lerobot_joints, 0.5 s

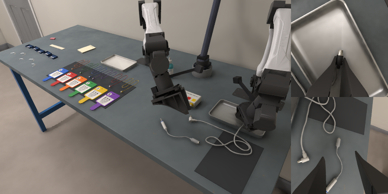R joints 44 37 73 36 74 111, 411 157 911, 20 57 -80, 83 32 44, 60. L joints -15 6 129 61 77 32, 231 283 821, -21 -30 -93, -77 64 -3, 15. Camera 912 436 1387, -59 -55 -59, -64 76 -7
{"right_j1.pos": 43.9, "right_j2.pos": 36.7, "right_j3.pos": 73.1, "right_j4.pos": 36.0, "right_j5.pos": 74.3, "right_j6.pos": 111.0, "right_grip.pos": 80, "left_j1.pos": -15.4, "left_j2.pos": 6.2, "left_j3.pos": 129.3, "left_j4.pos": 61.1, "left_j5.pos": 76.7, "left_j6.pos": 32.4, "left_grip.pos": 20}

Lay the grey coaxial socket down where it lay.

{"right_j1.pos": 42.0, "right_j2.pos": 26.8, "right_j3.pos": 82.4, "right_j4.pos": 36.5, "right_j5.pos": 73.3, "right_j6.pos": 109.3, "right_grip.pos": 80, "left_j1.pos": -15.4, "left_j2.pos": 5.6, "left_j3.pos": 129.4, "left_j4.pos": 61.0, "left_j5.pos": 76.7, "left_j6.pos": 32.3, "left_grip.pos": 70}
